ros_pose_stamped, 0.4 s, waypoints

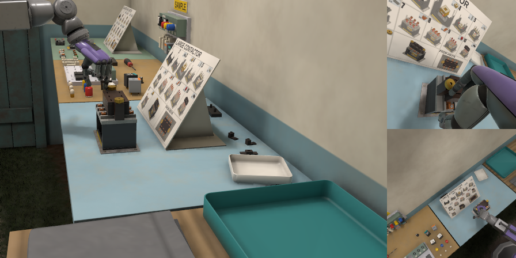R 579 335 157, -7 0 -100, 99 -12 -7, 20, tips 15 18 122, 15 70 123, 6 36 87, -8 31 78, -18 33 70. Base. Camera 958 -906 479, -6 94 -34, 99 8 5
pose: {position: {x: 0.5792, y: 0.3353, z: 0.1572}, orientation: {x: -0.748, y: -0.662, z: 0.025, w: 0.024}}
gripper: {position: 0.0199}
thumb: {thumb_x: 0.0148, thumb_y: 0.0183, thumb_z: 0.1217}
index: {index_x: 0.0149, index_y: 0.0704, index_z: 0.1226}
middle: {middle_x: 0.0065, middle_y: 0.0361, middle_z: 0.0865}
ring: {ring_x: -0.0085, ring_y: 0.0314, ring_z: 0.0781}
little: {little_x: -0.0183, little_y: 0.0326, little_z: 0.0701}
base: {forward: 0.0000, left: 0.0000, turn_left: 0.000}

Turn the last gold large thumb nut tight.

pose: {position: {x: 0.5778, y: 0.3489, z: 0.1564}, orientation: {x: -0.745, y: -0.666, z: 0.024, w: 0.024}}
gripper: {position: 0.0222}
thumb: {thumb_x: 0.0148, thumb_y: 0.0184, thumb_z: 0.1217}
index: {index_x: 0.0155, index_y: 0.0759, index_z: 0.1229}
middle: {middle_x: 0.0064, middle_y: 0.0362, middle_z: 0.0866}
ring: {ring_x: -0.0082, ring_y: 0.0312, ring_z: 0.0770}
little: {little_x: -0.0180, little_y: 0.0328, little_z: 0.0706}
base: {forward: 0.0000, left: 0.0002, turn_left: 0.001}
